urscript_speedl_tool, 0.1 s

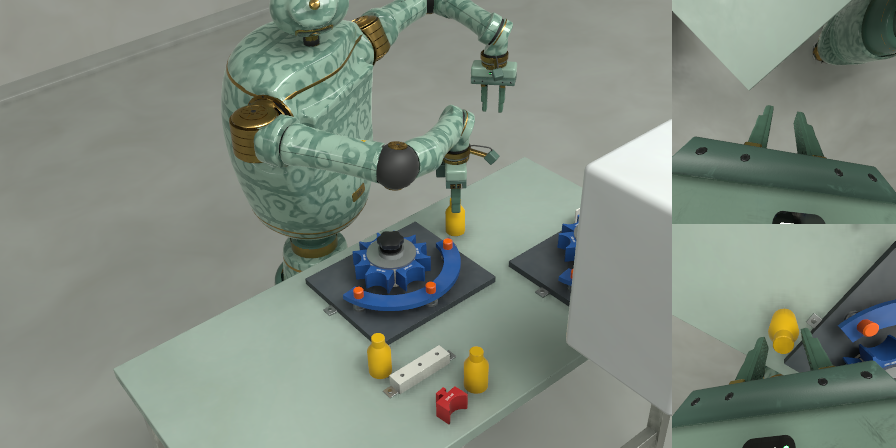R 187 1167 1636, 0 100 1, -8 1 -100, 47. L 319 1094 1945, -1 100 -1, -96 0 28, 30. Base. Camera 1244, -5 59 80, 100 8 0

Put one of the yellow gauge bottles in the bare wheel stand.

speedl(in_tool([-0.002, -0.001, 0.007, 0.00, 0.00, 0.00]), a=5) # right
rq_move(239) # right
speedl(in_tool([0.000, 0.000, 0.000, 0.00, 0.00, 0.00]), a=5) # left
rq_move(185) # left
set_base([0.000, 0.000, 0.00])
